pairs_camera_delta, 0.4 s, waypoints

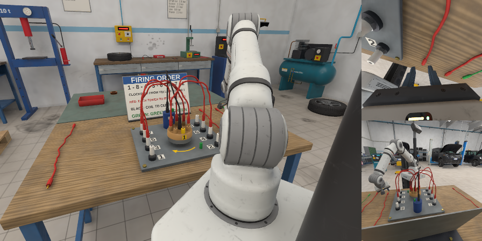R 288 40 911, 18 97 -18, 75 -1 66, 32. Base. Camera 475, 0 -91 -40

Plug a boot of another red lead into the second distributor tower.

position x=+10 y=+5 z=-2 rotation rx=-8.5 ry=+21.1 rz=-13.5 | base forward=+0 left=+0 turn_left=+0.0
